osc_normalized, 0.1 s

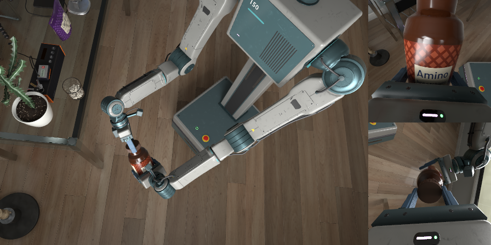R 641 -87 838, 8 64 -77, 32 71 63, 59. L 653 -5 719, 1 -70 -71, -100 5 -7, 91. Camera 742 177 1987, -28 -17 -94, -76 64 11

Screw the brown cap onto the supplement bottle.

[0.000, 0.011, -0.010, 0.000, 0.000, 0.000, 0.10, 0.000, 0.000, 0.000, 0.000, 0.000, 0.000, -0.47]
